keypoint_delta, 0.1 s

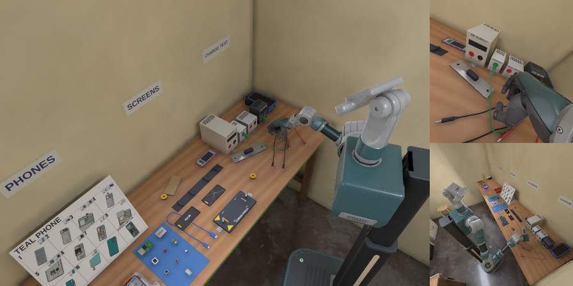R 223 1138 1104, -23 97 -10, -69 -9 72, 11, tips 18 29 107, 18 66 108, 6 43 75, -10 40 66, -22 39 59. Base. Camera 1226, -5 72 69, 100 7 0

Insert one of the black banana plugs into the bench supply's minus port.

R487510476522503505521505490t500500500m500500500r500500499l500500499 B500500500
